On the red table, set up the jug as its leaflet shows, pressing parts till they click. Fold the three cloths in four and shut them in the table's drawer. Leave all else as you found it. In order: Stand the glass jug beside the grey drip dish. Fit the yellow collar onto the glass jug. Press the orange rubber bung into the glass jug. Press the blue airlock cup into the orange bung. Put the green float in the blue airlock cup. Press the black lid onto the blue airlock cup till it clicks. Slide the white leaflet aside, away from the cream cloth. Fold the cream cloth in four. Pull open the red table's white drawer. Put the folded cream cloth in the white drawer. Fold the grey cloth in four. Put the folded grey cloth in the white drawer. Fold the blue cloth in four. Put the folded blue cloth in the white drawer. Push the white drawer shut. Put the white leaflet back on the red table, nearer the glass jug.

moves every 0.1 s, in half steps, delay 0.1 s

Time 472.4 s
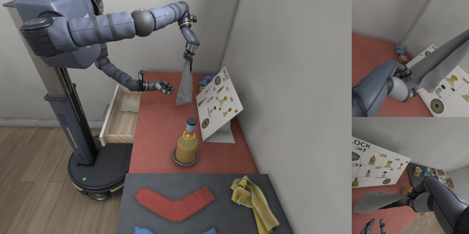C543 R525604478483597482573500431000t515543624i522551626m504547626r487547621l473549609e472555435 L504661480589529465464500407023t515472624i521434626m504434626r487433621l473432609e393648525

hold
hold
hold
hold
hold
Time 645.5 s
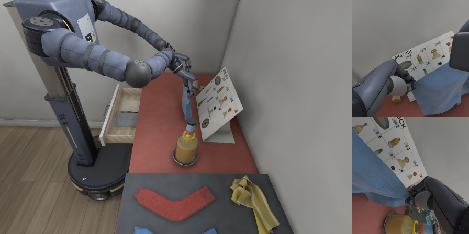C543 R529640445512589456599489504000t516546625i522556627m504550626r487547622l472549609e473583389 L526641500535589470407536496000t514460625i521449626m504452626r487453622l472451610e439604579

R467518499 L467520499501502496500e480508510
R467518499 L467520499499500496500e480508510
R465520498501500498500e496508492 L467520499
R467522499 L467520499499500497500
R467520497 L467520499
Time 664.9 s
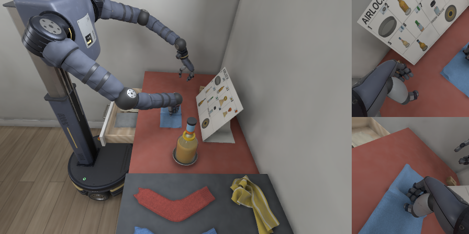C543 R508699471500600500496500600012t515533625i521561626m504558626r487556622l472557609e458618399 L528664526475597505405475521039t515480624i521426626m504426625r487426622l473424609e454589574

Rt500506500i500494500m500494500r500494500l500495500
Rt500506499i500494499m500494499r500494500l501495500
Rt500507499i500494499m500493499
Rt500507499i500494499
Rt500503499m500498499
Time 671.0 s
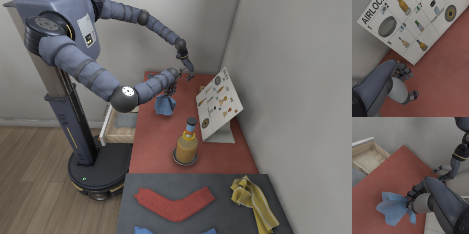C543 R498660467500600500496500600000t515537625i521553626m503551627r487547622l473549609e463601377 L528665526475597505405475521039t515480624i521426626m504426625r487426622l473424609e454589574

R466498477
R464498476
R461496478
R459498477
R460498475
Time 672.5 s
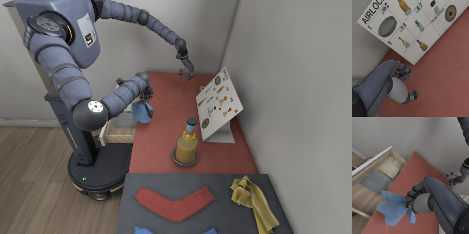C543 R466657446500600499496501600000t515537625i521553626m503551627r487547622l473549609e445596350 L528664526475597505405475521039t515480624i521426626m504426625r487426622l473424609e454589574

R458498468
R460500469498500499500
R461502467498500499500
R461504467497500501500
R461506467496500501500
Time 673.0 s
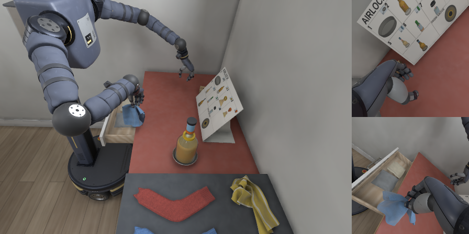C543 R455657437500600497496503600000t515537625i521553626m503551627r487547622l473549609e435593341 L528664526475597505405475521039t515480624i521426626m504426625r487426622l473424609e454589574

R461508467
R462510465497500501500
R463512466497500501500
R463516466
R465520468496500499500
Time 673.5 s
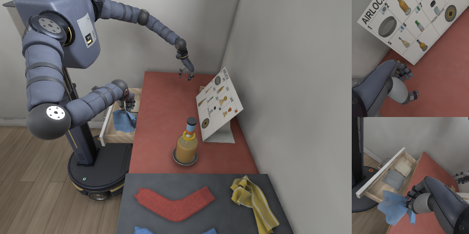C543 R444660428500600495496505600000t515537625i521553626m503550627r487547622l473549609e425589335 L528664526475597505405475521039t515480624i521426626m504426625r487426622l473424609e454589574

R468522471
R473522473496500501500
R475526476496500501500
R480530480496500501500
R485532484494500500500
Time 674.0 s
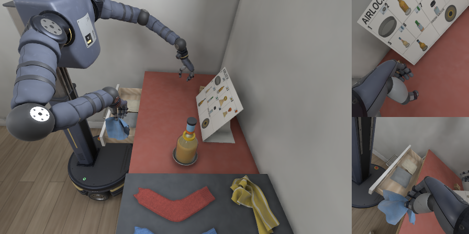C543 R436667420500600491496509600000t515537625i521553626m503550627r487547622l473549609e417587331 L528664526475597505405475521039t515480624i521426626m504426625r487426622l473424609e454589574

R491532490494500500500
R493532495494500500500
R498534499494500500500
R499534502494500500500
R501532503494500500500
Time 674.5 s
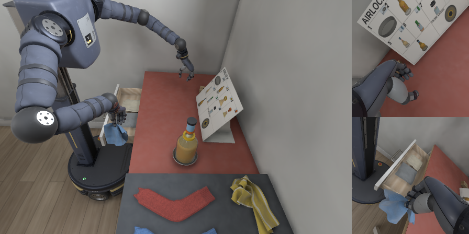C543 R435676418500599486496514599000t515537625i521553626m503550627r487547622l473549609e417591332 L528664526475597505405475521039t515480624i521426626m504426625r487426622l473424609e454589574

R501528503496500499500
R500516500496500499500
hold
hold
R500500500
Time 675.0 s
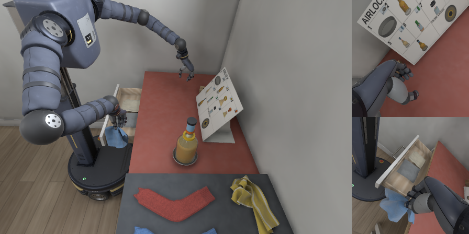C543 R435680418500598482496518598000t515537625i521553626m503550627r487547622l473549609e419595334 L528664526475597505405475521039t515480624i521426626m504426625r487426622l473424609e454589574

E499501
E484514
E457538
E430561
E417572
E427564
E454541
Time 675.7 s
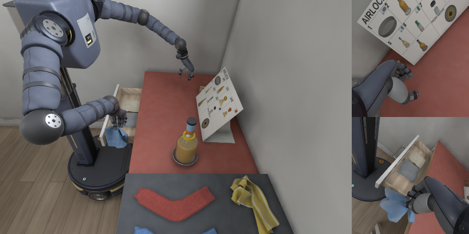C543 R435680418500598482496518598000t515537625i521553626m503550627r487547622l473549609e419595334 L528664526475597505405475521039t515480624i521426626m504426625r487426622l473424609e454589574

hold
hold
hold
hold
hold
hold
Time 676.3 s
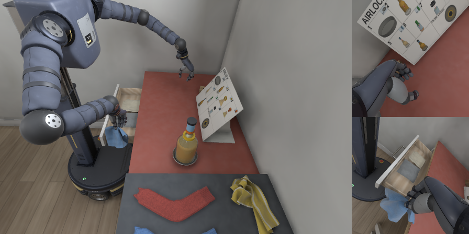C543 R435680418500598482496518598000t515537625i521553626m503550627r487547622l473549609e419595334 L528664526475597505405475521039t515480624i521426626m504426625r487426622l473424609e454589574

R500506504
R500510508498500500500e515510509
R499514510494500500500
R501516512494500498500
R499516512494500498500
R499514512494500498500
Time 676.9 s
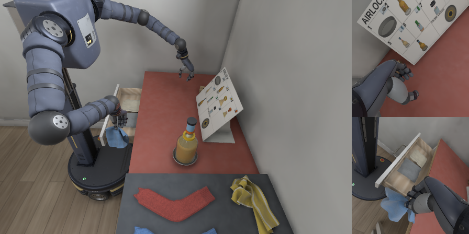C543 R435683420500598479496521598000t515537625i521553626m503550627r487547622l473549609e421598337 L528664526475597505405475521039t515480624i521426626m504426625r487426622l473424609e454589574

R499514516494500500500
R499516518494500500500
R501516520494500498500
R501514520494500498500
R499512522494500500500
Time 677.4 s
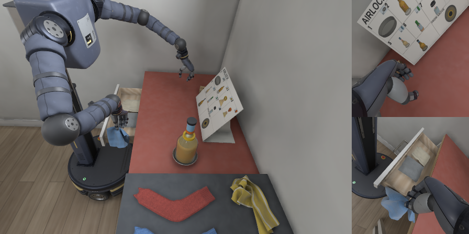C543 R435688424501596474496526596000t515537625i521553626m503550627r487547622l473549609e425605342 L528664526475597505405475521039t515480624i521426626m504426625r487426622l473424609e454589574

R497512524494500500500
R497512524492498498500
R497512524492500498500
R499512526494500500500
R499512526494500500500
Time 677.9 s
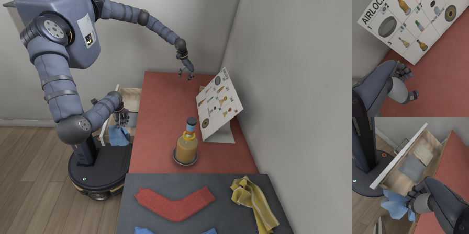C543 R434691430502594467496533594000t515537625i521553626m503550627r487547622l473549609e429612349 L528664526475597505405475521039t515480624i521426626m504426625r487426622l473424609e454589574

R497512526494500500500
R497512526494500500500
R499512526494500498500
R499512526494500498500
R497512524494500500500
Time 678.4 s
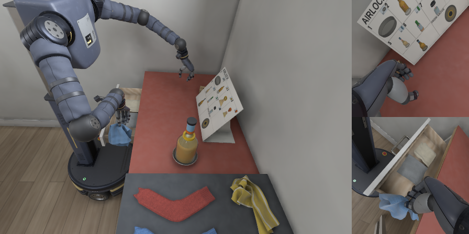C543 R434694437502592462496538592000t515537625i521553626m503550627r487547622l473549609e432619357 L528664526475597505405475521039t515480624i521426626m504426625r487426622l473424609e454589574

R497512524494500500500
R499514524494500500500
R499514522
R499514522498500498500
R499514522496500498500
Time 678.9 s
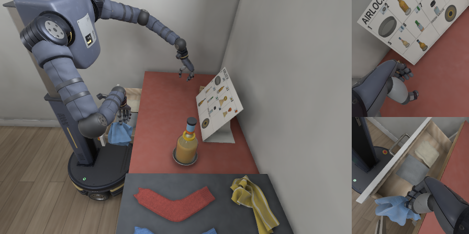C543 R434698444501590457496543590000t515537625i521552626m503550627r487547622l473549609e435624366 L528664526475597505405475521039t515480624i521426626m504426625r487426622l473424609e454589574

R499514520
R499512518498500500500
R497512518
R499512516498500500500
R499512516
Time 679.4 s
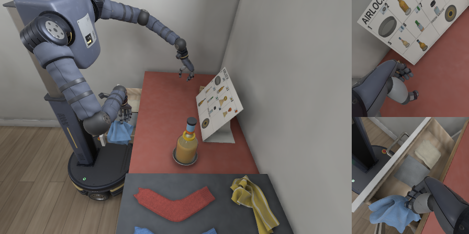C543 R434702449502589455496545589000t515537625i521552626m503550627r487547622l473549609e436628372 L528664526475597505405475521039t515480624i521426626m504426625r487426622l473424609e454589574

R499510514
R499510514498500500500
R501508512
R500506508
hold
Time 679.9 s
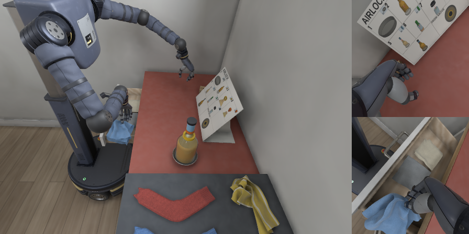C543 R434705453502588453496547588000t515537625i521552626m503550627r487547622l473549609e436630377 L528664526475597505405475521039t515480624i521426626m504426625r487426622l473424609e454589574

hold
hold
hold
hold
hold
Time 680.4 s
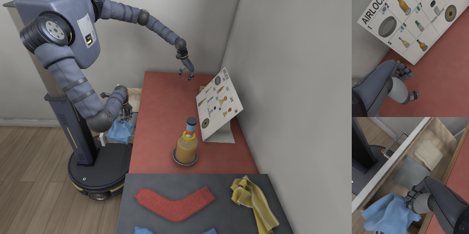C543 R434705453502588453496547588000t515537625i521552626m503550627r487547622l473549609e436630378 L528664526475597505405475521039t515480624i521426626m504426625r487426622l473424609e454589574

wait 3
R500504500
R500510500e504498506
R498514502498500500500
R500514502
R500514502
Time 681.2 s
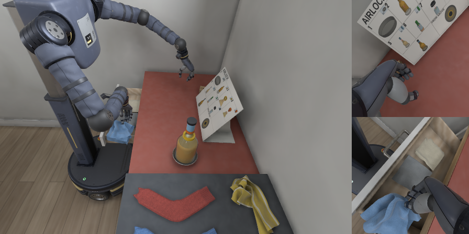C543 R433707453501588453496547588000t515537625i521552626m503550627r487547622l473549609e436630379 L528664526475597505405475521039t515480624i521426626m504426625r487426622l473424609e454589574

R500516502
R498518504498498498500
R498518506
R500518508498500500500
R500518508
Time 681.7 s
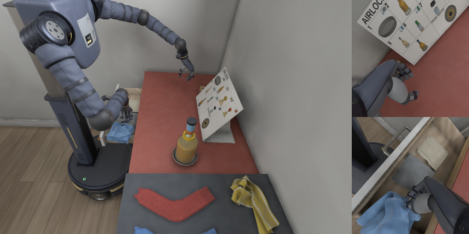C543 R433712454502587451496549587000t515537625i521552626m503550627r487547622l473549609e436632381 L528664526475597505405475521039t515480624i521426626m504426625r487426622l473424609e454589574

R501518510
R501518510498500498500
R501514512
R499512516
R499510516
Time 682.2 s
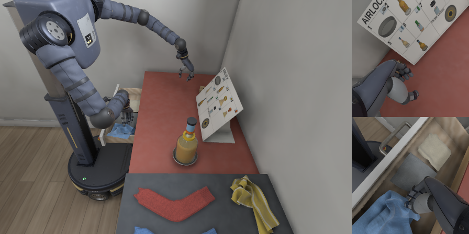C543 R434716457503587450496550587000t515537625i521553626m503550627r487547622l473549609e435634386 L528664526475597505405475521039t515480624i521426626m504426625r487426622l473424609e454589574

R497506518
R499504520
R499502520
R499502518
R499502516
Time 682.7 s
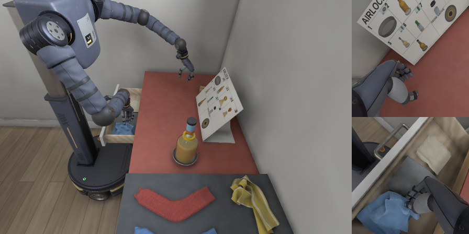C543 R433718462503587450496550587000t515537625i521553626m503550627r487547622l473549609e435636391 L528664526475597505405475521039t515480624i521426626m504426625r487426622l473424609e454589574

R499500516
R499500516
R499502514
R501502512
R500500506
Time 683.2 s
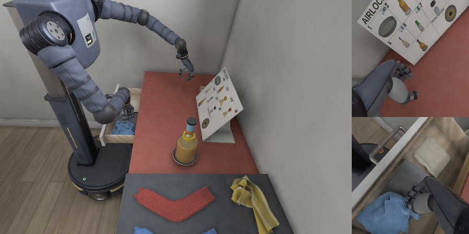C543 R433718467503587450496550587000t515537625i521553626m503550627r487547622l473549609e435637395 L528664526475597505405475521039t515480624i521426626m504426625r487426622l473424609e454589574

hold
hold
hold
R500494496
R500488494502500502500
R500484492
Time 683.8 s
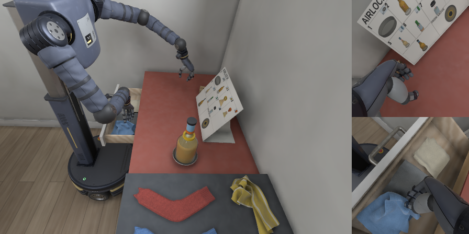C543 R433718467503587450496550587000t515537625i521553626m503550627r487547622l473549609e435637395 L528664526475597505405475521039t515480624i521426626m504426625r487426622l473424609e454589574

R499484490504500502500
R499482490
R499480488504502500500
R499480488504502500500
R499480486504500500500
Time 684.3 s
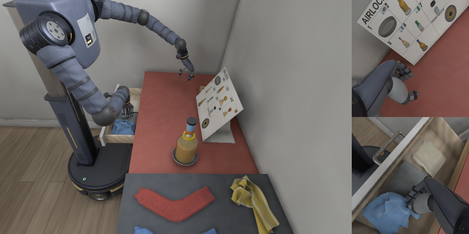C543 R433713464501588453496547588000t515537625i521553626m503550627r487547622l473549609e435635390 L528664526475597505405475521039t515480624i521426626m504426625r487426622l473424609e454589574

R499478486504500502500
R499478484506500502500
R499478484506500500500e506486472
R499478484506500500500
R501480482506500502500
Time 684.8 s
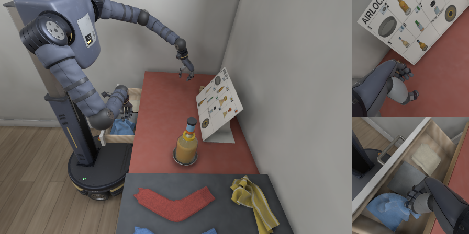C543 R433707460501591458497542591000t515537625i521553626m503550627r487547622l473549609e436632383 L528664526475597505405475521039t515480624i521426626m504426625r487426622l473424609e454589574

R499480482506500502500
R499480480506500500500
R499482480504500500500
R501484480504500500500
R501484482504500500500
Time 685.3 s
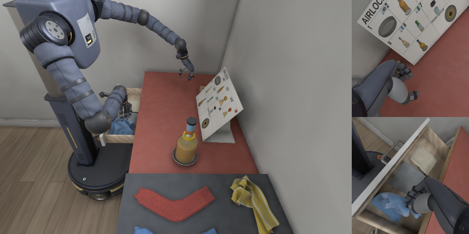C543 R433702456501593463496537593000t515537625i521553626m503550627r487547622l473549609e435629374 L528664526475597505405475521039t515480624i521426626m504426625r487426622l473424609e454589574

R501486480504500500500
R499488482504500502500
R499488482504500502500
R501488482504500500500
R499490484504500500500
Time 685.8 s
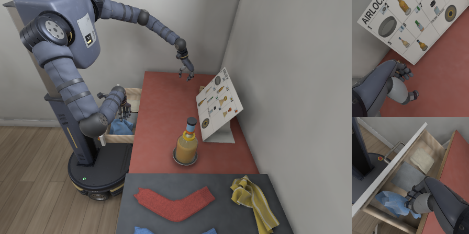C543 R433698451501594466496534594000t515537625i521553626m503550627r487547622l473549609e434625367 L528664526475597505405475521039t515480624i521426626m504426625r487426622l473424609e454589574

R499492486
R500496492502500500500
hold
hold
hold
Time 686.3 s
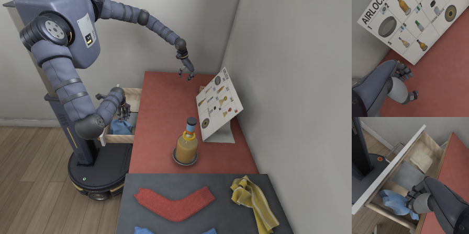C543 R433697448501595469496531595000t515537625i521553626m503550627r487547622l473549609e433623363 L528664526475597505405475521039t515480624i521426626m504426625r487426622l473424609e454589574

hold
hold
hold
hold
R498502504498500500500
R498506508496500500500
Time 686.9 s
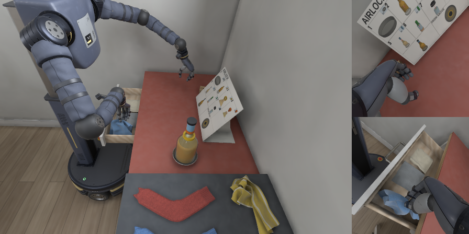C543 R433697448501595469496531595000t515537625i521553626m503550627r487547622l473549609e433623363 L528664526475597505405475521039t515480624i521426626m504426625r487426622l473424609e454589574

R498508508494500500500
R498508508494500498500
R499508510494498498500
R499510512494500500500
R501510514492500500500
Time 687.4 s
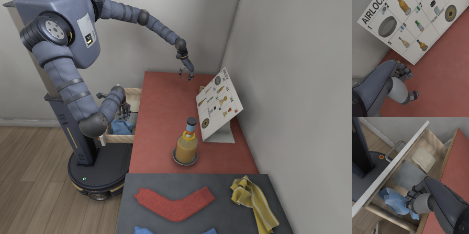C543 R432699450501593464496536593000t515537625i521553626m503550627r487547622l473549609e434626368 L528664526475597505405475521039t515480624i521426626m504426625r487426622l473424609e454589574

R499510514490500499500
R499508516492500498500
R499508514492500500500
R499510514490500501500
R499510516492500498500
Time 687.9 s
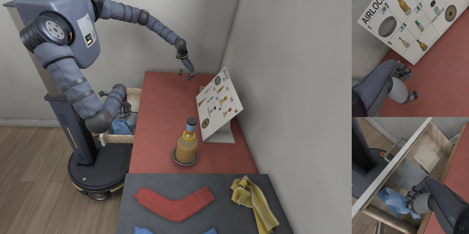C543 R432702454501590456496544590000t515537625i521553626m503550627r487547622l473549609e436629375 L528664526475597505405475521039t515480624i521426626m504426625r487426622l473424609e454589574

R499510514492500498500
R499510512492500500500
R499510512494500500500
R501510512494500498500
R501510512494500498500
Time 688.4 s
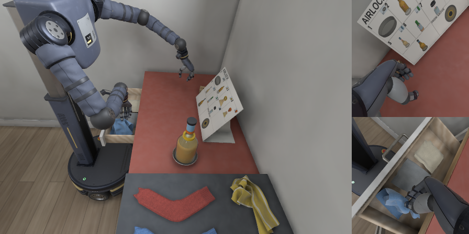C543 R432704457502586450497550586000t515537625i521552626m503550627r487547622l473549609e437632383 L528664526475597505405475521039t515480624i521426626m504426625r487426622l473424609e454589574

R499508510494500500500
R498508508494500500500
R498506508
R500504506
hold
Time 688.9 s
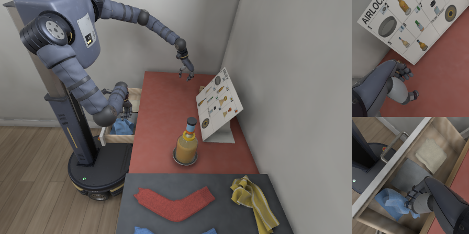C543 R432706460502584446497554584000t515537625i521553626m503550627r487547622l473549609e437634389 L528664526475597505405475521039t515480624i521426626m504426625r487426622l473424609e454589574

hold
hold
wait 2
R500494496
R499490490504500500500
R499488488506500500500
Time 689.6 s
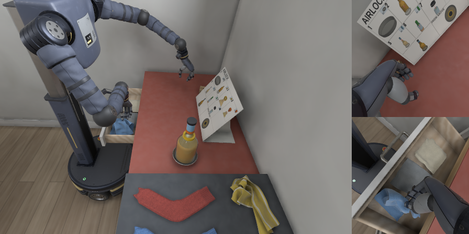C543 R432706459502584446497554584000t515537625i521552626m503550627r487547622l473549609e437633388 L528664526475597505405475521039t515480624i521426626m504426625r487426622l473424609e454589574

R499488488506500502500
R499488486506500502500
R499486486508500500500
R499484484508500500500
R499484482508500500500
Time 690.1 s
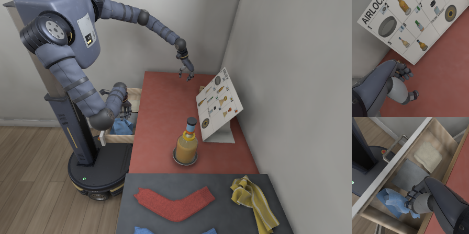C543 R432702456502588452497548588000t515537625i521553626m503550627r487547622l473549609e436631381 L528664526475597505405475521039t515480624i521426626m504426625r487426622l473424609e454589574

R499486482508498502500
R499486482510498501500
R499486482510500501500
R499486480510502499500
R499488480510500499500
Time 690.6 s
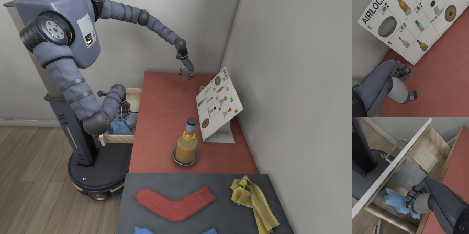C543 R432699452501592460496540592000t515537625i521553626m503550627r487547622l473549609e435628372 L528664526475597505405475521039t515480624i521426626m504426625r487426622l473424609e454589574

R499490480510500501500
R499492480508500502500
R499492480508500500500e496480468
R499496482508500500500
R499498482506500500500
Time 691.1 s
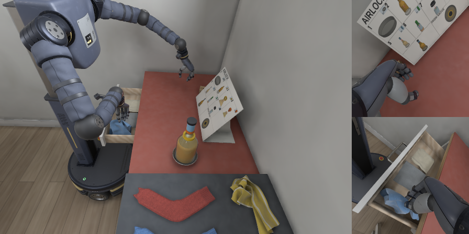C543 R431696446502595468496532595000t515537625i521553626m503550627r487547622l473549609e433623363 L528664526475597505405475521039t515480624i521426626m504426625r487426622l473424609e454589574

R499498482504500502500
R499498486504500502500
hold
R500500498
hold
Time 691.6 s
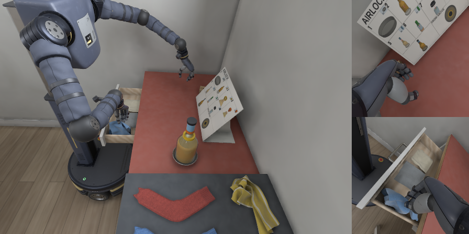C543 R431696443501596472496528596000t515537625i521553626m503550627r487547622l473549609e431620358 L528664526475597505405475521039t515480624i521426626m504426625r487426622l473424609e454589574

hold
hold
hold
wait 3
R498506498
R498512498
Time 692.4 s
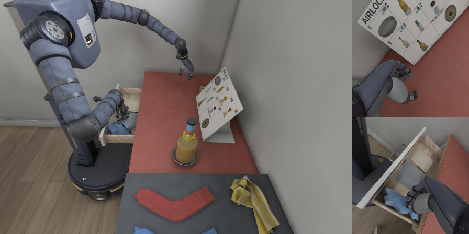C543 R431696443501596472496528596000t515537625i521553626m503550627r487547622l473549609e431620358 L528664526475597505405475521039t515480624i521426626m504426625r487426622l473424609e454589574

R496514498
R496514500500500498500
R498514502
R498514504498502498500
R496514508496502500500
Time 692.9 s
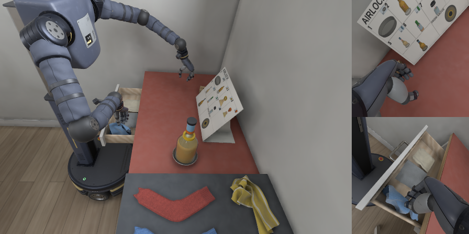C543 R431700443502596471496529596000t515537625i521553626m503550627r487547622l473549609e430621358 L528664526475597505405475521039t515480624i521426626m504426625r487426622l473424609e454589574

R497514512494500500500
R499512514492500498500
R499510518492500498500
R499510520490500501500
R499512520490500501500
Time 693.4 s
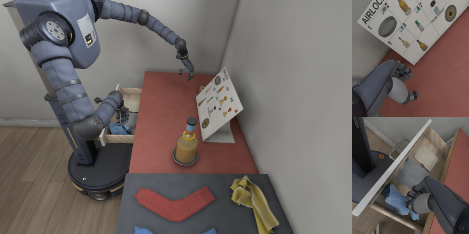C543 R430703447502594465497535594000t515537625i521553626m503550627r487547622l473549609e431626364 L528664526475597505405475521039t515480624i521426626m504426625r487426622l473424609e454589574

R499512520490500501500
R499512520490500499500
R499512520492500498500
R499512518492500498500
R499514516492500500500
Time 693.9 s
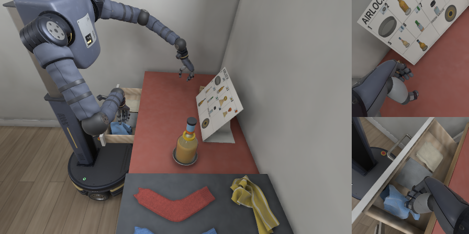C543 R430707452502590457497543590000t515537625i521553626m503550627r487547622l473549609e433630374 L528664526475597505405475521039t515480624i521426626m504426625r487426622l473424609e454589574

R499514516494500500500
R499514516494500500500
R499512516494500498500
R499512514494500498500
R499514512494500500500
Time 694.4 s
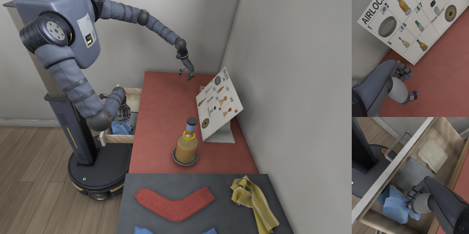C543 R430710456502587451497549587000t515537625i521552626m503550627r487547622l473549609e433633382 L528664526475597505405475521039t515480624i521426626m504426625r487426622l473424609e454589574

R499514514494500500500
R501512514494500500500
R501512512494500498500
R499510510
R498510508496500500500
